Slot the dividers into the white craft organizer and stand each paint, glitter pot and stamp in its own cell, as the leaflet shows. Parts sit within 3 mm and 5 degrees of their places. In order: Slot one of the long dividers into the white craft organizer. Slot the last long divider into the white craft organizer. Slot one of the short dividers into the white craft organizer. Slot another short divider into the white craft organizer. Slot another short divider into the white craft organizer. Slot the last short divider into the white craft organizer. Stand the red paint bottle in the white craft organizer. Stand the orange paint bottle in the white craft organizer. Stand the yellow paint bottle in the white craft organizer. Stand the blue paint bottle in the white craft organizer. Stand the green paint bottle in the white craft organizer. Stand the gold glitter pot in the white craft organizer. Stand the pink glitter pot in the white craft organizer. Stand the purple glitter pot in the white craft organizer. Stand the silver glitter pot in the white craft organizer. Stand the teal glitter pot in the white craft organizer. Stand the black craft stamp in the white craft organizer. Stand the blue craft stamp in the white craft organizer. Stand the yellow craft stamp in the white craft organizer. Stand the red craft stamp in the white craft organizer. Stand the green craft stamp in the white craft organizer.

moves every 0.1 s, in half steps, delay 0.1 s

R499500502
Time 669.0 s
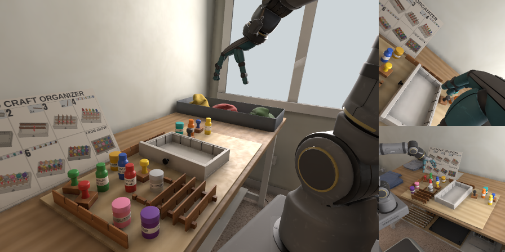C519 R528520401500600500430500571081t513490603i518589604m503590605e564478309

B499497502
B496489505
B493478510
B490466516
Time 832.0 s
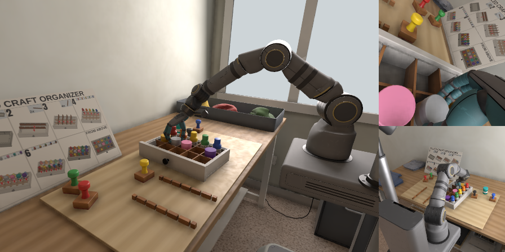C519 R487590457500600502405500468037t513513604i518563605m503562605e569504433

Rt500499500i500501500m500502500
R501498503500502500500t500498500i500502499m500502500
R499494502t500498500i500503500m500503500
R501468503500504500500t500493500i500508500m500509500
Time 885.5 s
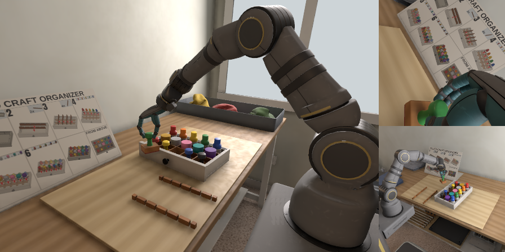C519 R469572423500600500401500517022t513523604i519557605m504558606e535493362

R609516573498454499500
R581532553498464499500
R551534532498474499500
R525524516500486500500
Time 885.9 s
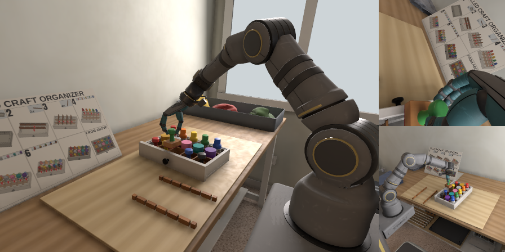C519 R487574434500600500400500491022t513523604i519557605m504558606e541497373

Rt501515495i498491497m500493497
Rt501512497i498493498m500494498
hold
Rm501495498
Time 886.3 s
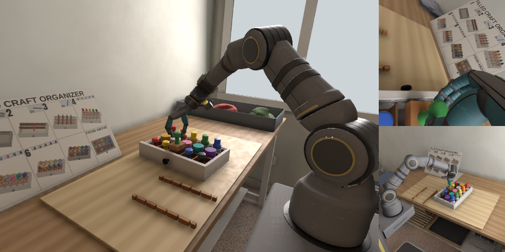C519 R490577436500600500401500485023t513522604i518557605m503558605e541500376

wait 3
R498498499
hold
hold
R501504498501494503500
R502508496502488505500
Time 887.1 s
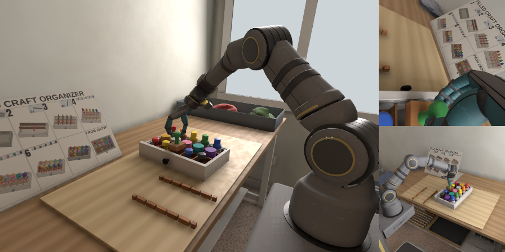C519 R490577436500600500401500485023t513522604i517557605m504558605e541500376

R504514497502484508500
R504518497501484507500
R503534499502488505500
R501550498
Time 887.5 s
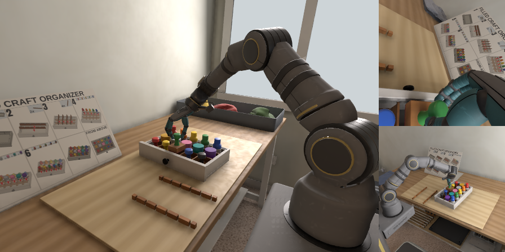C519 R490579436497600501402497478023t513522604i517557605m504558605e542501377

R501556498
R500550500
R500534500
R500522500
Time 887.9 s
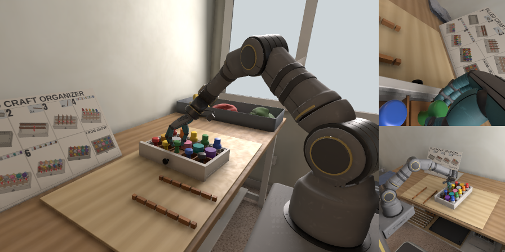C519 R490587436496600501403496475023t513522604i517557605m504558605e542504380

hold
hold
hold
hold
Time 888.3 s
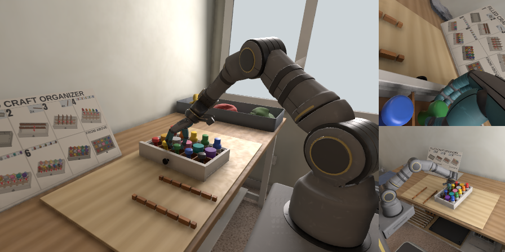C519 R491589436495600501403496475023t513522604i517557605m504558605e541505381

Rt500510498i500495499m500496499
Rt500503500i500498500m500499500
R500498500500502500500t500499500i500501500m500501500
Rt500499500i500501500m500501500
Rt500498500i500502500m500502500
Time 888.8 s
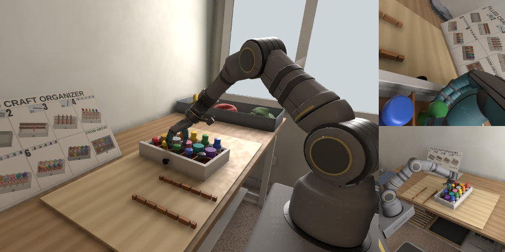C519 R491589436495600501403496475025t513521605i518558605m504559606e541505381

R500496500500502500500t500498500i500503500m500503500
R500474500500500500500t500494500i500506500m500505500
R502448496500498500500t500494500i500506500m500505500e498480483
R509420487
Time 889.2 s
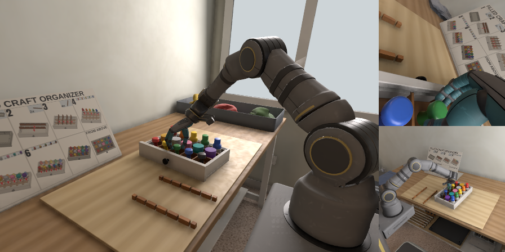C519 R491588436495600501403496476031t513518605i518561605m503562606e542505381

R520404476
R532402463
R538410455
R537428456
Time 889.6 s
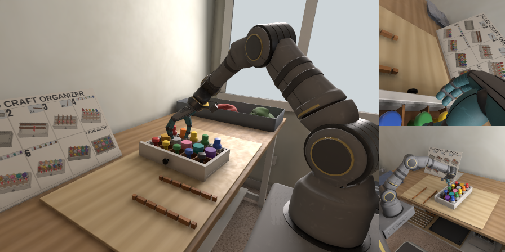C519 R493575433495600502403496475039t513514605i518565605m503565606e544497374

R531446464
R519468478
hold
hold
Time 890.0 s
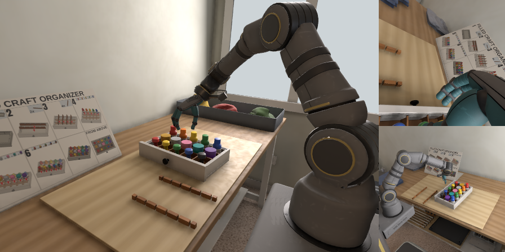C519 R498565427495600502403496475040t513513605i518565605m503565606e548489367

hold
hold
hold
R500500500
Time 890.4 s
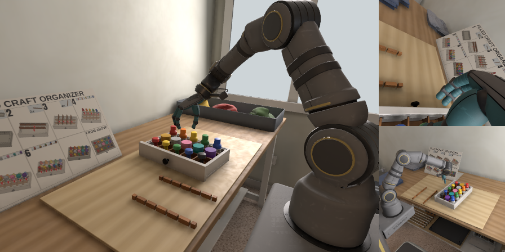C519 R498564426495600501403496475040t513513605i518565605m503565606e548489367

hold
hold
hold
hold
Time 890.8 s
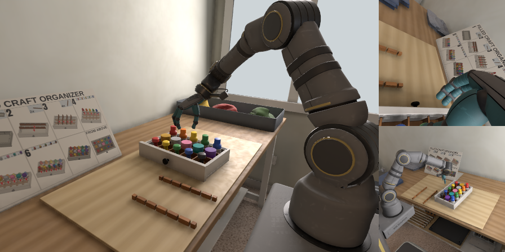C519 R498565426495600501403496475040t513513605i518565605m503565606e548489367

done
